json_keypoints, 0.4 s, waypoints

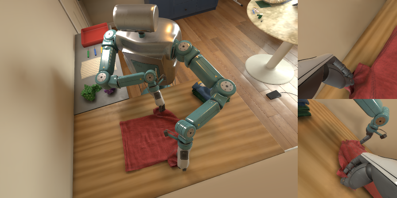R 376 184 17, 0 1 -100, 77 64 1, 9, tips 15 37 125, 21 66 125, 4 56 125. L 648 394 17, 1 0 -100, -93 -36 0, 0, tips 15 -38 125, 21 -52 126, 4 -51 126. Base. Camera 789 379 818, -46 -30 -83, -39 91 -12
{"right": {"points": [375.3, 183.6, 136.5, 364.4, 175.0, 16.4, 386.7, 193.6, 16.6], "thumb": [15.1, 37.1, 124.6], "index": [20.9, 66.1, 124.7], "middle": [4.1, 56.2, 125.4]}, "left": {"points": [646.9, 394.4, 136.5, 638.3, 390.7, 16.5, 656.9, 398.0, 16.6], "thumb": [14.7, -37.9, 125.4], "index": [21.3, -51.8, 126.1], "middle": [3.7, -51.4, 126.4]}, "base": [0.0, 0.0, 0.000]}

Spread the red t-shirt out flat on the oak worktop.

{"right": {"points": [375.9, 184.4, 133.6, 368.1, 177.5, 13.6, 383.5, 190.3, 13.6], "thumb": [15.3, 45.4, 124.4], "index": [21.0, 69.3, 125.4], "middle": [4.0, 47.8, 125.4]}, "left": {"points": [646.7, 394.9, 133.5, 637.7, 391.2, 13.5, 656.3, 398.5, 13.5], "thumb": [20.7, -80.2, 101.3], "index": [17.5, -22.5, 110.0], "middle": [4.9, -36.2, 117.0]}}
